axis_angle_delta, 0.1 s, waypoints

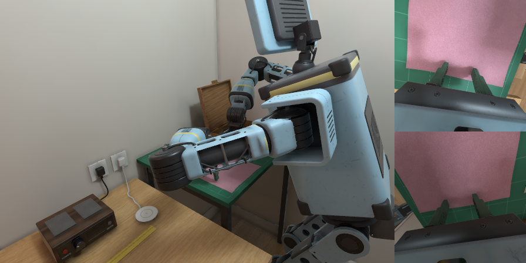R 367 -31 883, 0 1 -100, 100 -7 0, 56. L 384 166 873, -2 -26 -97, -100 8 0, 56. Base. Camera -94 843 1411, 58 -73 -37, -80 -60 -6

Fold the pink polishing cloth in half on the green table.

right position: -0.1 0.2 -0.8; rotation: 0.82 -0.48 0.31 0.3
left position: -0.1 0.0 0.0; rotation: 0.23 0.43 0.87 0.4
base: 0.0 0.0 0.0
